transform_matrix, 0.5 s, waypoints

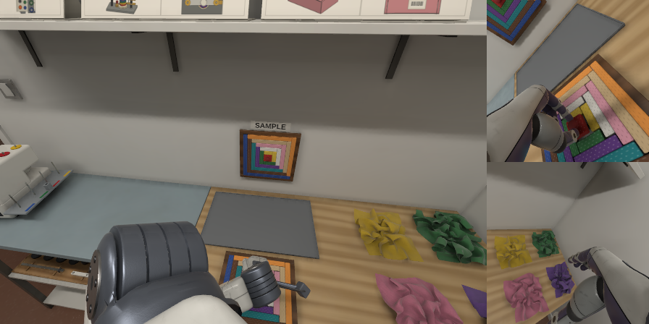R 595 35 522, 0 0 -100, 100 0 0, 96, tips 15 -12 123, 21 106 124, 4 106 125, -13 107 122, -28 104 102. L 288 312 56, -13 0 -99, -62 -78 9, 5, tips 15 -31 124, 16 -59 126, 7 -44 67, -10 -42 59, -22 -41 54. Base. Camera 96 75 738, 42 70 -58, 86 -52 0
right matrix: 0.000 1.000 0.000 0.595 1.000 0.000 0.000 0.035 0.000 0.000 -1.000 0.522; gripper: 0.096; thumb: 0.015 -0.012 0.123; index: 0.021 0.106 0.124; middle: 0.004 0.106 0.125; ring: -0.013 0.107 0.122; little: -0.028 0.104 0.102
left matrix: 0.774 -0.618 -0.134 0.288 -0.624 -0.781 -0.002 0.312 -0.104 0.085 -0.991 0.056; gripper: 0.005; thumb: 0.015 -0.031 0.124; index: 0.016 -0.059 0.126; middle: 0.007 -0.044 0.067; ring: -0.010 -0.042 0.059; little: -0.022 -0.041 0.054
base: 0.000 0.000 0.000

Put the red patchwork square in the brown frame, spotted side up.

left matrix: 0.781 -0.623 -0.042 0.288 -0.624 -0.782 0.006 0.311 -0.036 0.022 -0.999 0.047; gripper: 0.000; thumb: 0.016 -0.039 0.123; index: 0.017 -0.053 0.124; middle: 0.006 -0.044 0.065; ring: -0.010 -0.041 0.059; little: -0.021 -0.041 0.053
